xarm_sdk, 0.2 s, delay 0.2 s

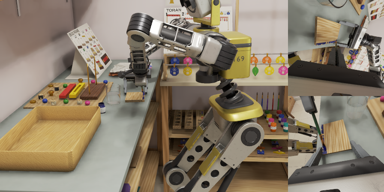R 300 -301 17, 13 73 -67, 98 -18 0, 89. L 281 -204 89, -13 -76 -64, -11 -63 77, 5. Base. Camera 506 1539 591, -13 -94 -31, -99 14 -4
right.set_servo_cartesian([300.0, -301.5, 17.3, 179.9, -47.9, 79.9])
right.set_gripper_position(686)
left.set_servo_cartesian([281.0, -203.7, 88.8, 129.6, -0.3, -9.7])
left.set_gripper_position(41)
base.move(0.0, 0.0, 0.0)

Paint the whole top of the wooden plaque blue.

right.set_servo_cartesian([300.0, -301.5, 17.3, 179.8, -47.8, 79.9])
right.set_gripper_position(609)
left.set_servo_cartesian([284.5, -183.6, 87.8, 130.2, -0.3, -9.7])
left.set_gripper_position(0)
base.move(-0.2, 0.0, 0.0)
